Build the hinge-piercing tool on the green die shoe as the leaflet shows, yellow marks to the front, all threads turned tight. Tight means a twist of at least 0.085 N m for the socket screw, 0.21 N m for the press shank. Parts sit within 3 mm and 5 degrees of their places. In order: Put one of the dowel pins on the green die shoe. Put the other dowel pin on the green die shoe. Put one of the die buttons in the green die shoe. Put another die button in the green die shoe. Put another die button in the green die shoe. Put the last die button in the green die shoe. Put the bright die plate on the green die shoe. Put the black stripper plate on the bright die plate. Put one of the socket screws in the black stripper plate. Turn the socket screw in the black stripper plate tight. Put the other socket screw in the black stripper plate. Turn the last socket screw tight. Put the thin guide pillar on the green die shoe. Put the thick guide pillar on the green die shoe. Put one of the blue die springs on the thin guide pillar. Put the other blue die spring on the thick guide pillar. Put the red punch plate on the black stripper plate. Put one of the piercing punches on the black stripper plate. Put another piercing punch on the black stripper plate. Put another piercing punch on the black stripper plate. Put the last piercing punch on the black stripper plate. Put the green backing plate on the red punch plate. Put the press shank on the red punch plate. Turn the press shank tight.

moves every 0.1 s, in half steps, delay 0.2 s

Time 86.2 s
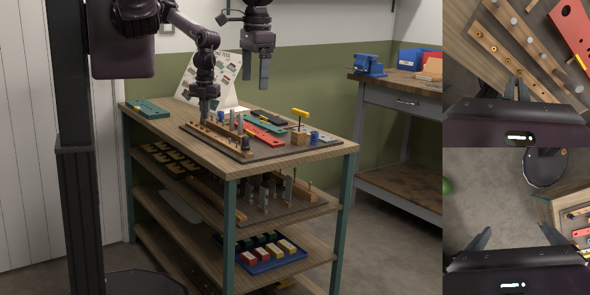C519 R518558528500600500473500596110e457474485 L480618675501600500598499481007e434521725

L426502607500414500500
L426502607500414500500
L428502607500414500500
L428502607500414500500
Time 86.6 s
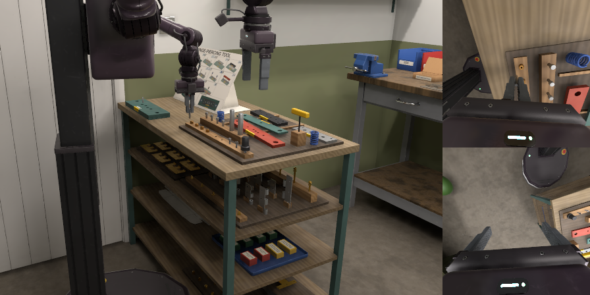C519 R518558528500600500473500596110e457474485 L464619699500600500589500545007e403521727

L428502605500416500500
L428502605500416502500e425498470
L430500604500414502500e440502471
L430500604502414500500e451502474
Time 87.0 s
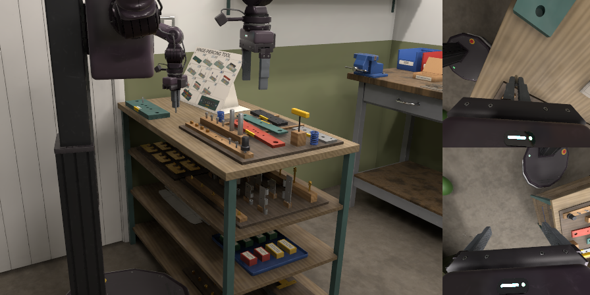C519 R518558528500600500473500596110e458474486 L448620722500600499543500590007e382519721

L430502604502416500500e464502479
L431502600500418500500e478506486
L440502586500426500500e488506492
L452506567502440502500
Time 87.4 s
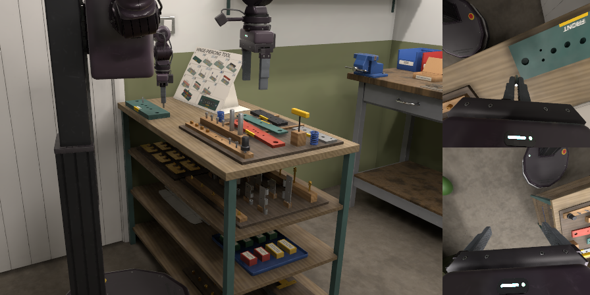C519 R518557528500600500473500596110e458473486 L433620746501600499478501598007e373520716

L471512544502464502500
L486514522500486500500
L493510506
hold
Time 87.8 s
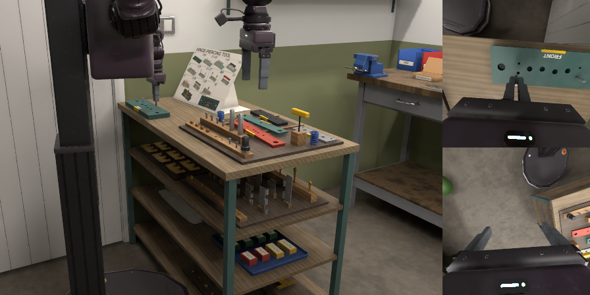C519 R518557528500600500473500596110e458474486 L426623756500600499450501587007e374521716

hold
L498496498
L498498498
L500506498
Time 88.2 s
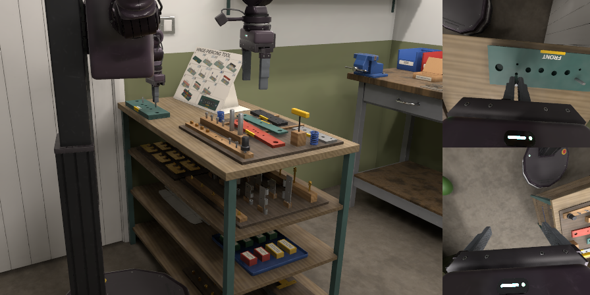C519 R518557528500600500473500596110e458474486 L426624757500600500450500587007e374521716

L500514498
L498514498
L498512498
L499512496
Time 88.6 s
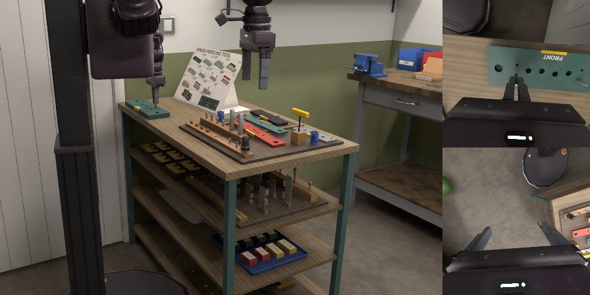C519 R518558528500600500473500596110e458474486 L426626757500600500450500587007e375521717

L499516496
L498518498
L498516498
L498510498
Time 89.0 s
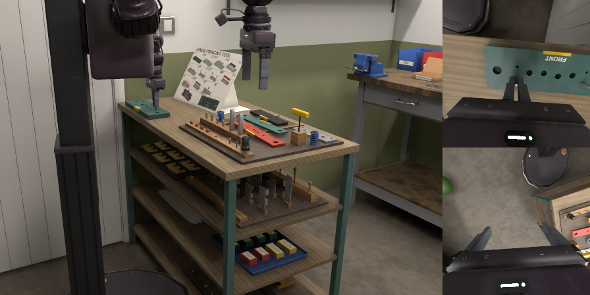C519 R518558528500600500473500596110e458474486 L426630757500600500450500587007e376521718

hold
hold
hold
L498502498500500500513
hold
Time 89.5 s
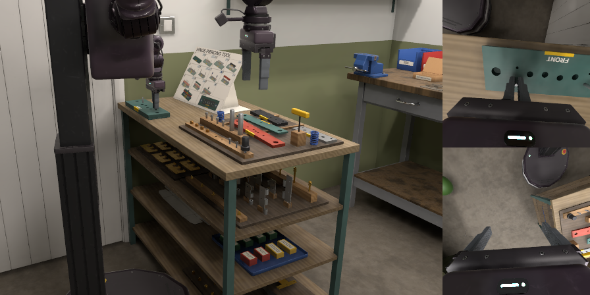C519 R518558528500600500473500596110e458474486 L426631757500600500450500587007e377521718

hold
hold
hold
hold
L500494498
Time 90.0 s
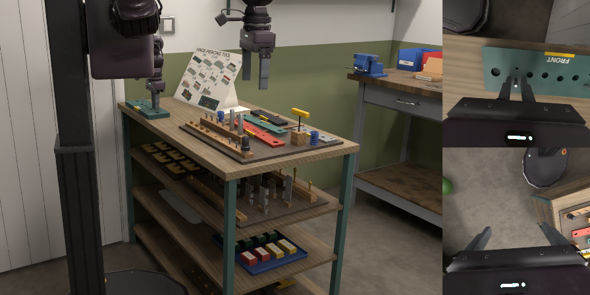C519 R518557528500600500473500596110e458474486 L425632757500600500450500587020e377521719

L500476498
L499460496500500500508
L501452494
L507452486500504500500e483506489
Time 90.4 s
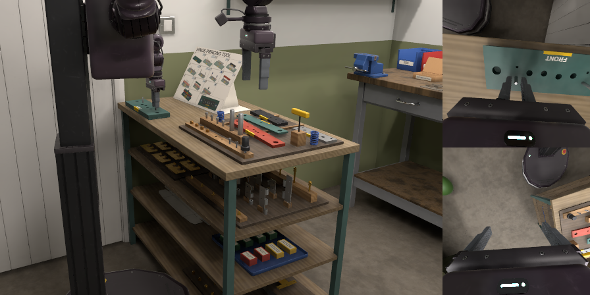C519 R518557528500600500473500596110e458474486 L426627757500600500450500587020e375520717

L514466478500526500500
L522482470500552500500
L529494456500572500500
L537502446500584500500
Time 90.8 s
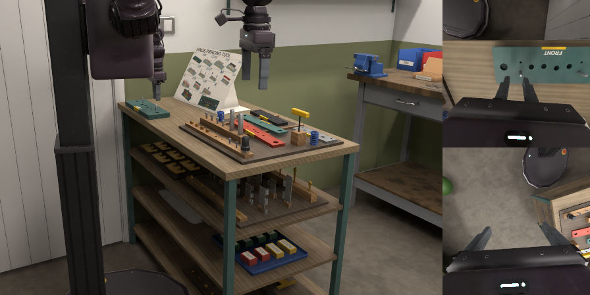C519 R518557528500600500473500596110e458474486 L429620753500600500469500595028e373520716

L542504441500588500500e518498508
L543504439500586500500e521502512
L545506436500586500500e526500515
L546506434500586500500
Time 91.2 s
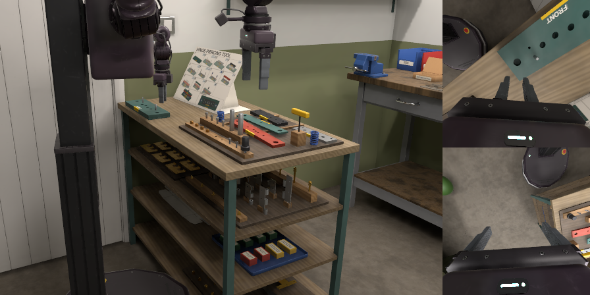C519 R518557528500600500473500596110e458474486 L438621740500600500533500594028e376519718

L546506434500580500500
L545504438500570498500
L536504451500560498500
L526502461500556500500
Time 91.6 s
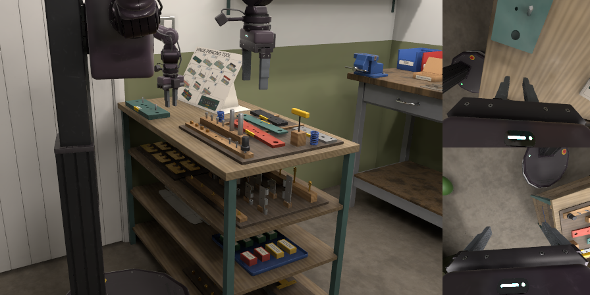C519 R518558528500600500473500596110e458474486 L449622726500600500581500558028e383519722

L526502461500566500500
L529502456500578500500
L532504454500584500500
L534504451500588500500
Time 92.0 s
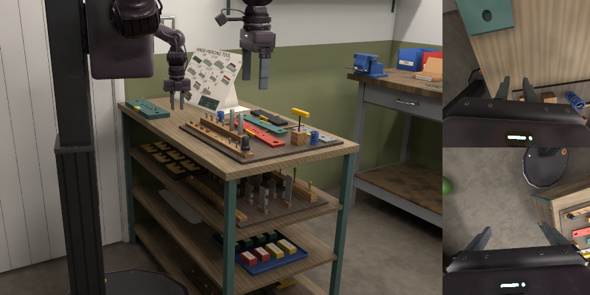C519 R518557528500600500473500596110e458474486 L456623716500600500600500502028e390519724

L537504448500588498500
L537504446500586498500
L535504449500582500500
L532502454500576500500e561506507
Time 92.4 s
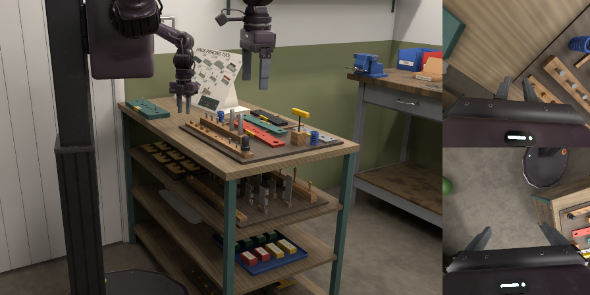C519 R518558528500600500473500596110e458474486 L464624706500600500584500446028e401521727

L524502464500558500500e548502503
L517500476500538498500e533500501
L505500487500518500500
L501498496
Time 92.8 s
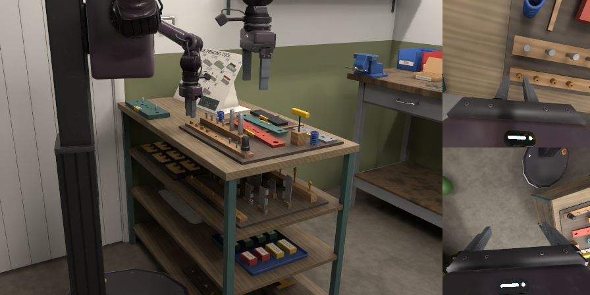C519 R518558528500600500473500596110e458474486 L470625698500600500552500415028e411522728

hold
L498500500
hold
hold
L498500500
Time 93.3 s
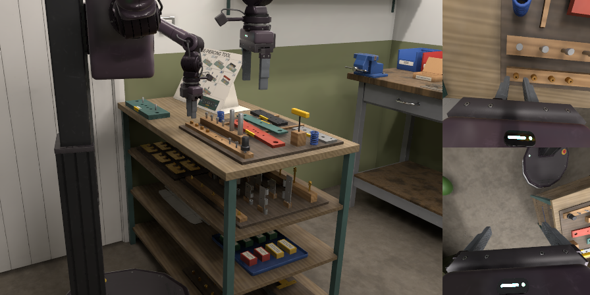C519 R518558528500600500473500596110e457474486 L470625698500600500550500414028e412522728

L496500501
hold
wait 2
L500510500
L500522500
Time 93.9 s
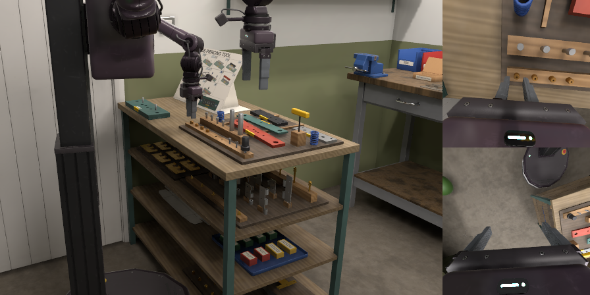C519 R518558528500600500473500596110e457474486 L470625698500600500550500414028e411522728

L498526500
L498522500500502498472
hold
L498502500500500500500
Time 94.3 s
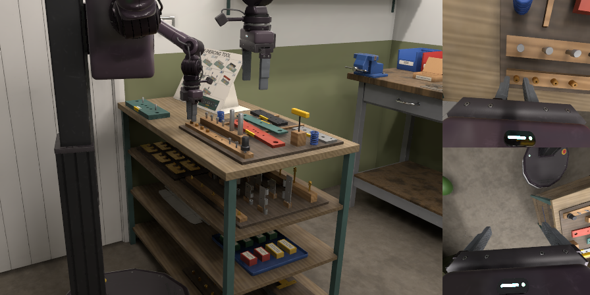C519 R518558528500600500473500596110e457474486 L470630698500600500550500414028e413523728

hold
hold
hold
L498496498
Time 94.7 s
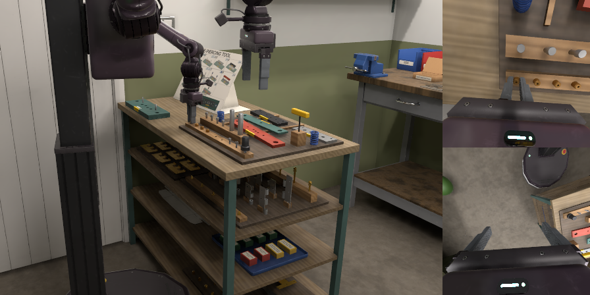C519 R518558527500600500473500596110e457474486 L470631698500600500550500413013e414523728

L498486498
L498474500
L497464503
L495458505500496500500
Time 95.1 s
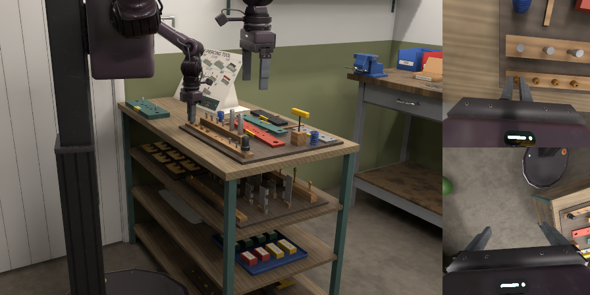C519 R518558528500600500473500596110e457474486 L470628698500600500550500413013e412523728

L488462521500480500500
L479470542500460500500
L469484569500438500500
L459496589500420500500
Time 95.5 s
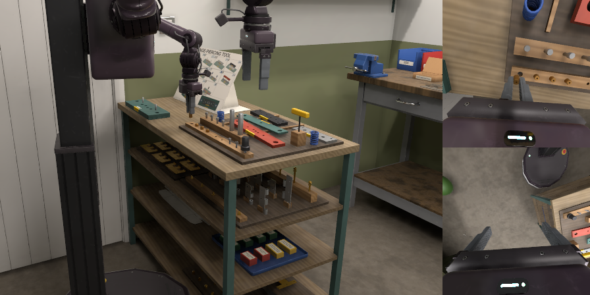C519 R518558527500600500473500596110e457474486 L468620703500600500563500422013e404521727

L454502597500412500500
L454502597500412500500
L454502597502412500500
L450500594502412500500
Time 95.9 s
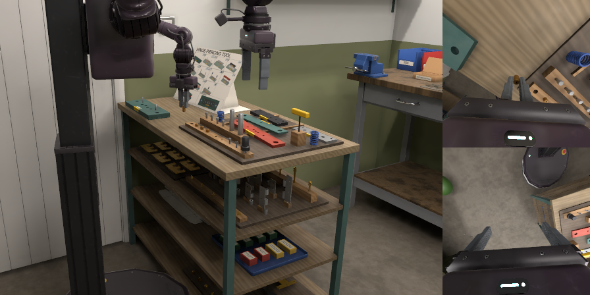C519 R518557528500600500473500596110e458474486 L458620724500600499597500476013e391520725

L444500589500412500500
L442500585500412500500e475504489
Re500500502 L437500584500412502500e477508491
L432500581500412502500
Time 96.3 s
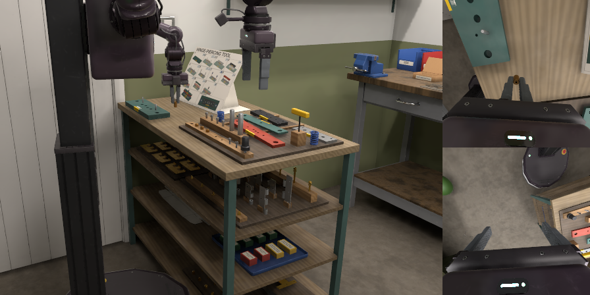C519 R518558528500600500473500596110e457474486 L447621744500600500590500543013e384519722

L430502578502412500500
L424502573502412500500
L422500569500412500500
Re502498502 L419500568500412500500e493508495
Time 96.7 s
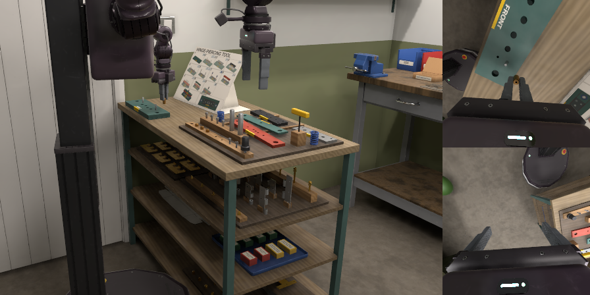C519 R518557528500600500473500596110e457474486 L431621762500600500543500590013e380519720

L417500566502412502500e498510500
L420500563502416500500e505506503
L434502552500426500500e514506507
L451506538500442500500
